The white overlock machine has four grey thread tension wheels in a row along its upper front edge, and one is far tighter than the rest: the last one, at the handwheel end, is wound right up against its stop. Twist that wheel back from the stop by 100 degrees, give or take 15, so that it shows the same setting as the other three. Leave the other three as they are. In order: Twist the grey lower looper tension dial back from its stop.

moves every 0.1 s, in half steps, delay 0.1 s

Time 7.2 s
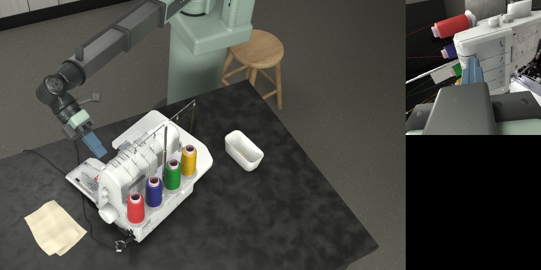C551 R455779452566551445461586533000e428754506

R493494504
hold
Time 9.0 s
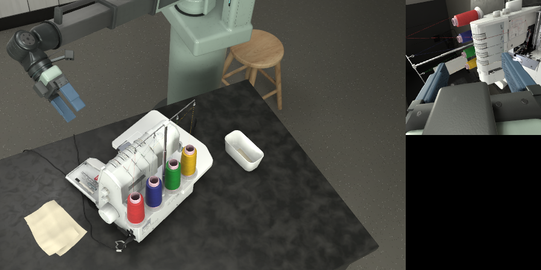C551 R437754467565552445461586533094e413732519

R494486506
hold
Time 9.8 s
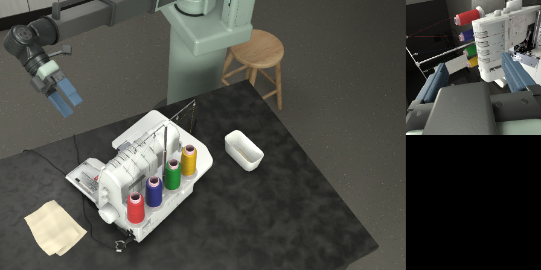C551 R436752468565552445461586533094e411729520

hold
hold
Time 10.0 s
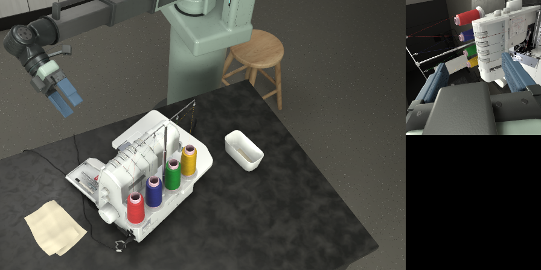C551 R436752468565552445461586533094e411729520

done
